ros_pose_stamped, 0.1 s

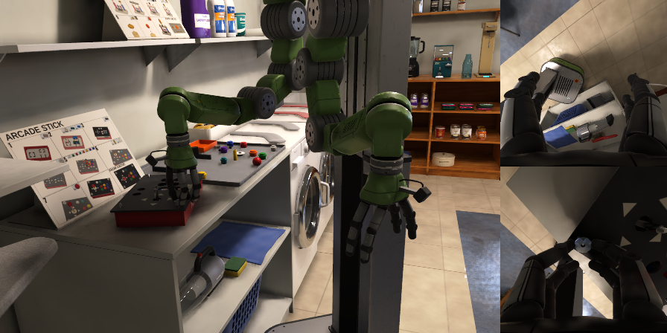R 452 53 74, -1 0 -100, 38 -93 0, 21, tips 19 -19 147, 18 18 147, -18 15 146, -18 -15 146. L 86 440 75, 0 0 -100, 92 39 0, 126, tips 18 74 147, 18 -74 147, -18 -74 147, -18 74 147. Base. Camera 498 1123 477, -20 -93 -29, -97 23 -5
right_pose: {position: {x: 0.4523, y: 0.0532, z: 0.0740}, orientation: {x: 0.981, y: 0.192, z: -0.005, w: 0.001}}
right_gripper: {position: 0.0208}
right_thumb: {thumb_x: 0.0186, thumb_y: -0.0186, thumb_z: 0.1470}
right_index: {index_x: 0.0184, index_y: 0.0182, index_z: 0.1467}
right_middle: {middle_x: -0.0184, middle_y: 0.0153, middle_z: 0.1458}
right_ring: {ring_x: -0.0184, ring_y: -0.0153, ring_z: 0.1458}
left_pose: {position: {x: 0.0856, y: 0.4398, z: 0.0749}, orientation: {x: 0.554, y: 0.832, z: -0.001, w: 0.000}}
left_gripper: {position: 0.1261}
left_thumb: {thumb_x: 0.0184, thumb_y: 0.0740, thumb_z: 0.1466}
left_index: {index_x: 0.0184, index_y: -0.0740, index_z: 0.1465}
left_middle: {middle_x: -0.0184, middle_y: -0.0740, middle_z: 0.1465}
left_ring: {ring_x: -0.0184, ring_y: 0.0741, ring_z: 0.1465}
base: {forward: 0.0000, left: 0.0000, turn_left: 0.000}

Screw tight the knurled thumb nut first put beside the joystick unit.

right_pose: {position: {x: 0.4517, y: 0.0609, z: 0.0743}, orientation: {x: 1.000, y: -0.020, z: -0.002, w: 0.003}}
right_gripper: {position: 0.0035}
right_thumb: {thumb_x: 0.0187, thumb_y: 0.0004, thumb_z: 0.1380}
right_index: {index_x: 0.0184, index_y: -0.0078, index_z: 0.1337}
right_middle: {middle_x: -0.0184, middle_y: -0.0087, middle_z: 0.1338}
right_ring: {ring_x: -0.0184, ring_y: 0.0087, ring_z: 0.1338}
left_pose: {position: {x: 0.0857, y: 0.4397, z: 0.0749}, orientation: {x: 0.554, y: 0.832, z: 0.000, w: -0.001}}
